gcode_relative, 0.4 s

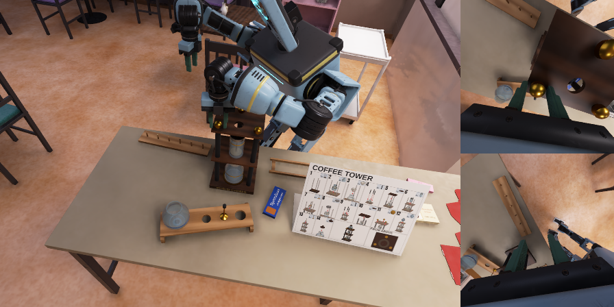R 446 -199 389, -1 -1 -100, -82 -58 1, 42. L 518 155 360, 0 1 -100, -85 52 0, 38. Base. Camera 881 766 993, -38 -55 -74, -85 52 5

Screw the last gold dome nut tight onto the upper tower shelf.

T2 G91 G1 X-0.3 Y-0.4 Z0.6 A0.0 B0.0 C47.0 S38.0
